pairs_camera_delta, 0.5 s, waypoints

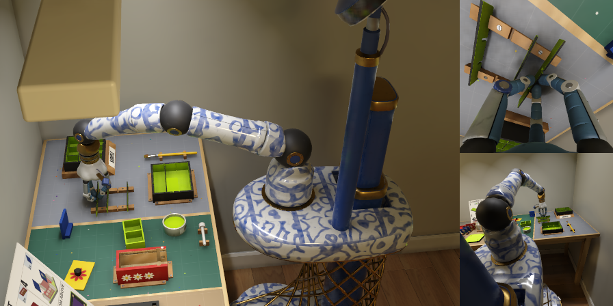R -431 136 1976, -1 80 60, -99 7 -11, 8, tips 0 -11 147, 10 7 147, -11 6 147. Base. Camera 1331, 1 -80 -60

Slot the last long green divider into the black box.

position x=+0 y=-4 z=-3 grip=-8 thumb thumb_x=+0 thumb_y=+10 thumb_z=-5 index index_x=-12 index_y=-7 index_z=-6 middle middle_x=+12 middle_y=-7 middle_z=-6 | base forward=+0 left=+0 turn_left=+0.0
